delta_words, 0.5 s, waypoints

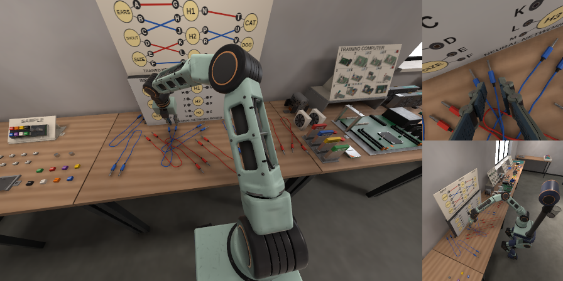R -214 511 613, -1 93 36, 100 0 2, 26. Base. Head -7 47. Camera 593, 0 74 68, 100 0 0

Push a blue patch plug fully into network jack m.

R right 1 down 22 away 12 tipaway 1 B500500500 E500500
